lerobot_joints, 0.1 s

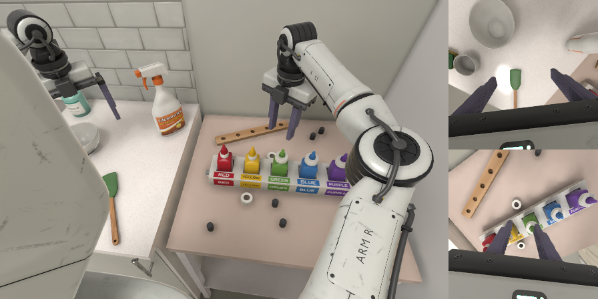R joints 105 29 -99 53 -78 97 -118, 602 -269 1047, 0 1 -100, -62 -78 0, 51. L joints 110 38 -93 73 -78 104 -104, 537 261 1098, 0 0 -100, 64 -77 0, 128. Torso joints 369. Base. Camera 98 -192 1538, 64 12 -76, 12 -99 -6
{"right_j1.pos": 105.2, "right_j2.pos": 28.6, "right_j3.pos": -98.6, "right_j4.pos": 52.7, "right_j5.pos": -78.3, "right_j6.pos": 97.0, "right_j7.pos": -117.8, "right_grip.pos": 40, "left_j1.pos": 110.1, "left_j2.pos": 38.1, "left_j3.pos": -92.8, "left_j4.pos": 73.1, "left_j5.pos": -77.6, "left_j6.pos": 103.8, "left_j7.pos": -103.7, "left_grip.pos": 100, "t1.pos": 369.4, "forward.pos": 0.0, "left.pos": 0.0, "turn_left.pos": 0.0}

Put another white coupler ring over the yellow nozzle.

{"right_j1.pos": 100.9, "right_j2.pos": 21.6, "right_j3.pos": -98.7, "right_j4.pos": 40.3, "right_j5.pos": -79.9, "right_j6.pos": 94.7, "right_j7.pos": -132.3, "right_grip.pos": 40, "left_j1.pos": 110.2, "left_j2.pos": 38.0, "left_j3.pos": -92.7, "left_j4.pos": 73.2, "left_j5.pos": -77.6, "left_j6.pos": 103.9, "left_j7.pos": -103.7, "left_grip.pos": 100, "t1.pos": 369.3, "forward.pos": -0.1, "left.pos": 0.0, "turn_left.pos": 0.0}
